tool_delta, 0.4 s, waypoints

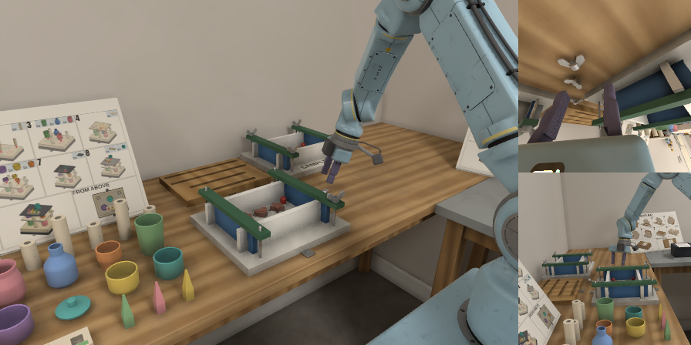R 179 377 857, -28 96 -2, 6 0 -100, 50. Camera 1251, 0 39 92, 100 1 0

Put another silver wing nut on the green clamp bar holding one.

R509477522503493508500
